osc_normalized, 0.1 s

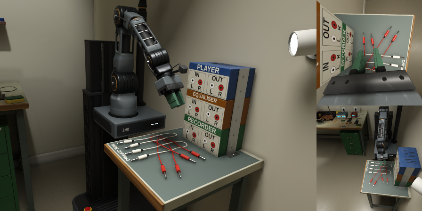R 472 11 204, 56 13 -82, 22 -98 0, 23. Base. Camera 1090 -531 431, -77 57 -28, 58 81 6

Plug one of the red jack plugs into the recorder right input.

[0.000, 0.000, -0.053, 0.000, 0.000, 0.000, 0.50, 0.000, 0.000, 0.000]
